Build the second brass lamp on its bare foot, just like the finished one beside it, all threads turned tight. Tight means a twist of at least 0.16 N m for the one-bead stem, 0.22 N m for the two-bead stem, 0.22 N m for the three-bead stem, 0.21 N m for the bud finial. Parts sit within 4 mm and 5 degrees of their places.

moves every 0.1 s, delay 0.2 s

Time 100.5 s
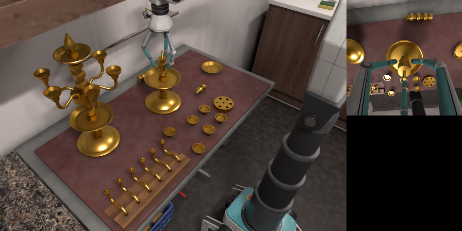C545 R489642467500600499597500525047t500470699i526515699m474515700e575556498

R500499498500504500500t500501500i499500500m502499500
R500499498500524500500t500507498i492495498m510494497
R500499499500547500500t500513496i484491495m518489494
R500499499501565500500t500511496i485492495m516490494e499491500
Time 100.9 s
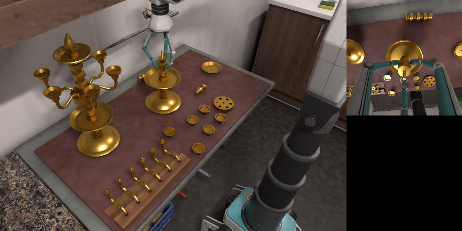C545 R489642467500600499598500518036t500476699i521512699m479513700e575556498

R500499499501573500500t500511497i484492495m516489494
R500498499501575500500i486493496m514490495
R500498499500576500500m514489495e499495499
R500498499500576500500
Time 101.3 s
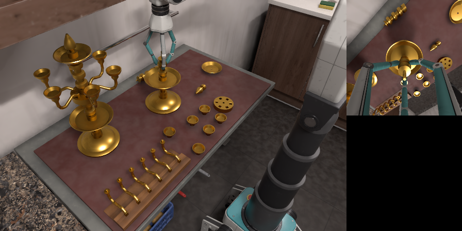C545 R489642467500600500584500445033t500478698i520511699m480513699e575554498

R500498498500576500500e500494499
R500498498500576500500i484492495m515488494
R500498498500576500500t500511497i483492494m516488494e498494498
R500499498500576500500t500512497i482492494
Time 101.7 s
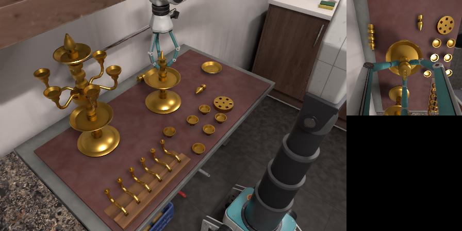C545 R489642467500600500514500401033t500478698i521511699m481513699e575553497

R500498498500576500500t500513496i480491493m518487493e497492497
R499498498500576500500i480492493m517487493
R499498499500576500500
R499498499500576500500e497495497
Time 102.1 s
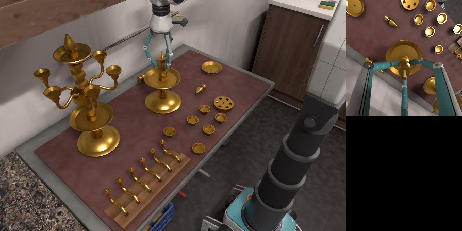C545 R489643467500600500443500418033t500478698i521511699m481512699e575551497

R499498499500576500500t500515496i479492493m519487493
R499498499500576500500t500516495i478491492m520486492
R499498499500576500500t500517495e498494497
R499498499500576500500
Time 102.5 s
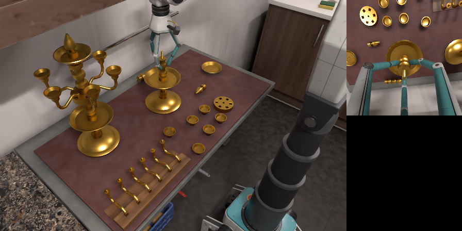C545 R489643467500600500400500500033t500477699i520511698m481511699e574549496

R499498499500576500500
R500498499501576500500e498493497
R500498500500576500500
R500498500500576500500e498491497
